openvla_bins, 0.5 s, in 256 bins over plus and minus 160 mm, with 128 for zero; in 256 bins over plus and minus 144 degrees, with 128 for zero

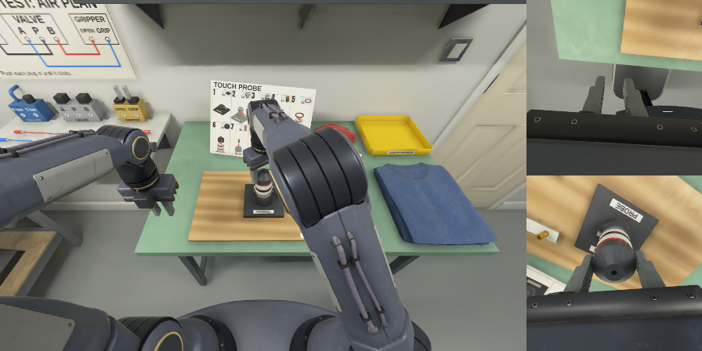R 1 0 696, 0 65 76, -84 41 -36, 55. L -258 91 572, 0 66 75, 100 -1 1, 25. Base. Head 0 49. Camera 683, 0 -66 -76

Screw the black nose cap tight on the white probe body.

128 128 128 128 128 128 153 128 128 128 128 128 128 58 128 128 128 128 128
